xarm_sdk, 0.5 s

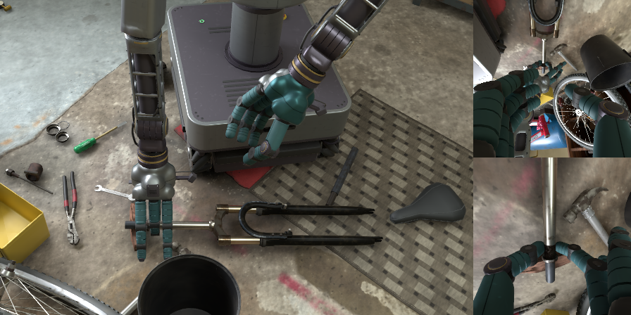R 500 -400 55, 28 -5 -96, 95 -10 29, 18, tips 0 -30 231, 37 135 229, 0 17 234, -37 125 232. L 527 -148 411, 7 -50 -86, 99 -3 10, 56, tips 0 44 232, 37 -40 235, 0 -41 234, -37 -41 234. Camera 1372 -420 1402, -62 18 -76, 20 98 7
right.set_servo_cartesian([500.5, -399.8, 55.4, 163.4, 1.0, 83.6])
right.set_gripper_position(78)
right.move_thumb(0.0, -29.6, 231.3)
right.move_index(36.8, 135.2, 228.5)
right.move_middle(0.0, 17.1, 234.0)
right.move_ring(-36.8, 124.8, 232.0)
left.set_servo_cartesian([526.8, -147.7, 411.4, 173.2, 29.6, 85.0])
left.set_gripper_position(236)
left.move_thumb(0.0, 43.5, 231.9)
left.move_index(36.8, -40.5, 234.6)
left.move_middle(0.0, -40.7, 234.4)
left.move_ring(-36.8, -40.5, 234.5)

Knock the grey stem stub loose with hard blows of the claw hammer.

right.set_servo_cartesian([499.3, -399.0, 53.6, 163.5, 1.0, 83.7])
right.set_gripper_position(14)
right.move_thumb(0.0, -20.1, 228.0)
right.move_index(36.9, 138.7, 226.5)
right.move_middle(0.0, 3.4, 228.4)
right.move_ring(-36.9, 124.3, 232.2)
left.set_servo_cartesian([526.7, -147.9, 411.4, 173.2, 29.6, 85.0])
left.move_thumb(0.0, 43.7, 231.5)
left.move_index(36.9, -40.8, 234.7)
left.move_middle(0.0, -41.2, 234.3)
left.move_ring(-36.9, -40.6, 234.4)
